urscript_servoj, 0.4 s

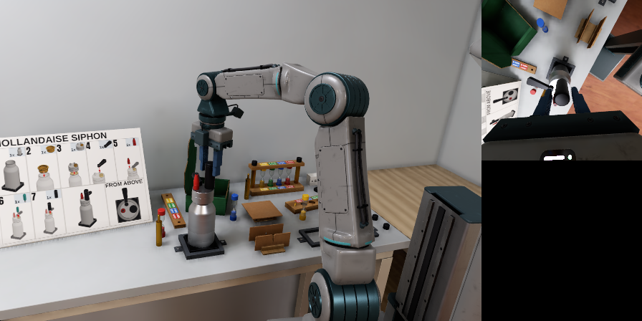R joints 91 16 36 90 -10 77 -91, 277 -425 246, 0 0 -100, -60 80 0, 38. Torso joints 487. Base. Camera 406 579 689, -19 -91 -38, -98 18 7
servoj([1.5954, 0.2858, 0.6267, 1.5717, -0.1721, 1.3399, -1.5956])
rq_move(167)
set_torso([0.487])
set_base([0.000, 0.000, 0.0000])

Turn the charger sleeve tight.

servoj([1.5946, 0.2857, 0.6263, 1.5720, -0.1721, 1.3397, -1.5952])
rq_move(207)
